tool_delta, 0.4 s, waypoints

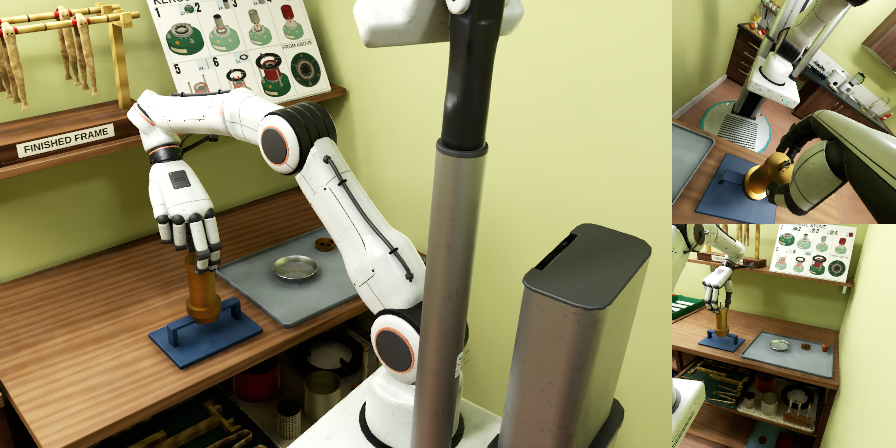R -262 725 1213, 2 100 -1, 48 -2 -88, 52, tips 23 30 176, 34 103 178, 9 102 177, -14 60 80, -31 59 73. Base. Camera 923, 1 47 88, 100 -2 0

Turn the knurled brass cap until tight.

R499500501500498529504t500498500i500503500m500503500r500500500l501500500 B500500500
